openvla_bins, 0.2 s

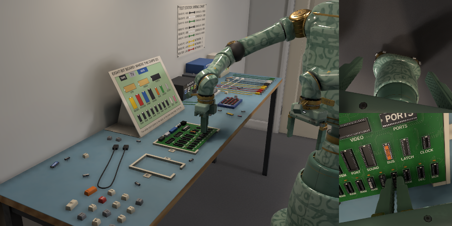R 144 67 1382, 0 94 35, 48 -31 82, 6. L 465 92 1150, -1 94 34, -50 -30 81, 110. Base. Camera 574, 0 -94 -34

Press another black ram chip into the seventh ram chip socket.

128 131 129 128 128 128 1 128 128 128 128 128 128 255 128 128 128
